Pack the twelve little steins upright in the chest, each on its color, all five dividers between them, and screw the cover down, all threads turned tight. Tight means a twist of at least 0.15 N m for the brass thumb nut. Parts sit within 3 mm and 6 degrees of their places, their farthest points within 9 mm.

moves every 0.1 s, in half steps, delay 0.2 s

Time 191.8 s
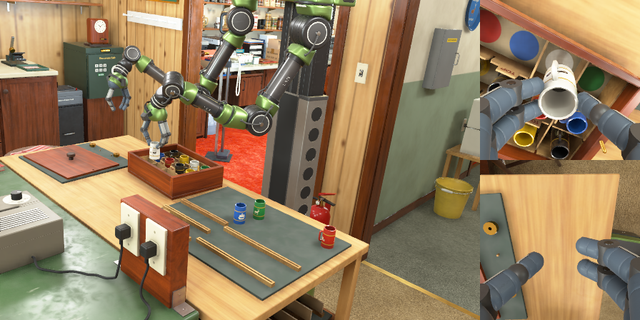C519 R374628748500600500563500578030t500476646i512523647m488523647e462611769 L432635649501600500411501545027t500522645i512477646m488479647e524609668

L504576498
L504568498
L502548498
L502532500t500491497i500508498m500508497
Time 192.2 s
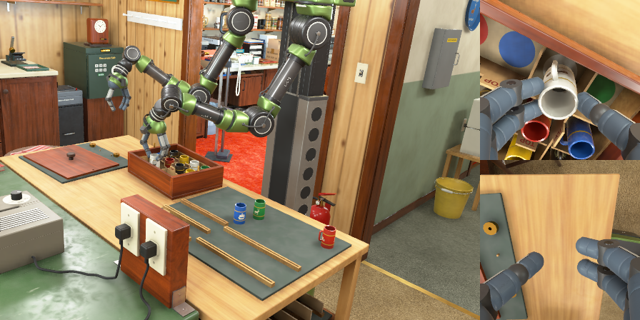C519 R374628748500600500563500578030t500476646i512523647m488523647e462611769 L432648649502600500411502545027t500522645i512477646m488479647e526611669

L502516500t500497499i500503499m500503499
Lt500501500i500499500m500499500
Lt500502500i500498500m500498500
L504500500t500503500i500497500m500497500
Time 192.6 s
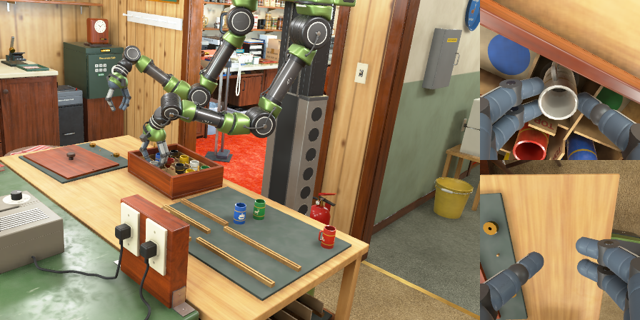C519 R374628748500600500563500578030t500476646i512523647m488523647e462611769 L432652649502600500411502545030t500523645i512476646m488478647e527611669

Lt500504500i500496500m500496500
hold
Lt500503500i500499500m500497500
Lm500498500
hold
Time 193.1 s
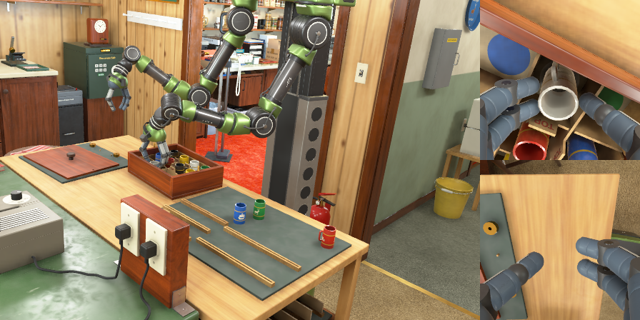C519 R374628748500600500563500578030t500476646i512523647m488523647e462611769 L432653649502600500411502545038t500528645i512472646m488473647e527611669

hold
L502484500
L502464498
L504434492
L509416482500498500500t500496500i500504500m500504500
L513424469500492500500t500489500i500512500m500512500
